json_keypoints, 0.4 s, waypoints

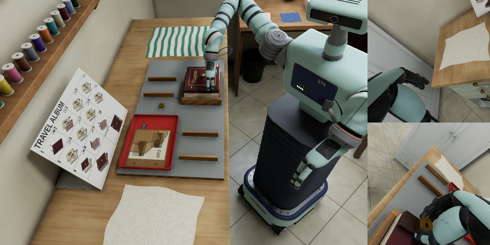R 346 -320 1013, -1 1 -100, 77 64 0, 17, tips 14 25 104, 21 53 105, 6 56 105. L 497 260 1205, 0 0 -100, -100 0 0, 81, tips 13 10 103, 18 -89 104, 3 -90 105. Base. Camera 903 391 1798, -32 -58 -75, -82 56 -8
{"right": {"points": [346.3, -320.4, 1132.8, 331.4, -331.6, 1012.8, 359.9, -307.8, 1012.8], "thumb": [14.2, 24.6, 104.3], "index": [21.0, 52.9, 104.9], "middle": [5.9, 55.8, 104.8]}, "left": {"points": [497.1, 259.9, 1325.1, 446.6, 259.6, 1205.2, 547.2, 259.8, 1205.0], "thumb": [12.7, 10.3, 103.3], "index": [17.8, -89.0, 104.3], "middle": [3.5, -89.5, 105.2]}, "base": [0.0, 0.0, 0.000]}

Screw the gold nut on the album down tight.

{"right": {"points": [347.3, -320.4, 1133.0, 332.9, -334.8, 1013.0, 361.6, -306.2, 1013.0], "thumb": [14.2, 23.2, 104.4], "index": [20.9, 54.3, 105.1], "middle": [5.7, 57.9, 105.0]}, "left": {"points": [497.4, 259.8, 1325.0, 446.9, 259.5, 1205.0, 547.5, 259.6, 1204.9]}}
